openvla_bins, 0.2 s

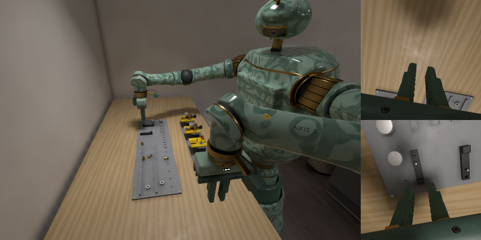R -210 -18 953, -1 88 47, 18 46 -87, 22. L 86 182 406, -1 89 47, -99 7 -15, 16. Base. Camera 495, 1 -88 -47

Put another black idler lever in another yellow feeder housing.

126 133 130 128 131 129 52 128 128 128 128 128 128 37 128 128 128
